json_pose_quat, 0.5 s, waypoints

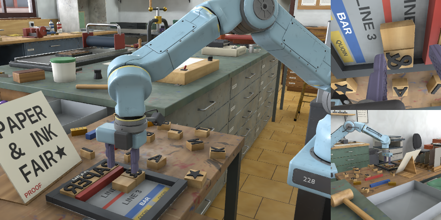R 601 -316 61, -1 0 -100, 26 -97 0, 49. Base. Camera 1044 132 388, -74 -60 -30, -63 78 0
{"arm": {"position": [0.601, -0.316, 0.061], "rotation": [0.001, 0.991, 0.131, -0.004], "gripper": 0.049}, "base": [0.000, 0.000, 0.000]}

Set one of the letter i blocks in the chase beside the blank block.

{"arm": {"position": [0.514, -0.395, 0.068], "rotation": [-0.003, 0.865, 0.501, 0.003], "gripper": 0.053}}
